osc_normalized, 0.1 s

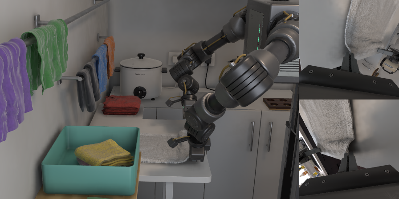R 358 0 27, -1 62 -79, 0 -79 -62, 3. L 359 228 27, 0 -62 -78, -1 -78 62, 3. Base. Camera 497 1540 645, 2 -95 -30, -100 -2 1

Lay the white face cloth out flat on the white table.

[0.000, 0.000, 0.000, 0.000, 0.000, 0.000, 0.90, 0.000, 0.000, 0.000, 0.000, 0.000, 0.000, 1.00, 0.000, 0.000, 0.000]
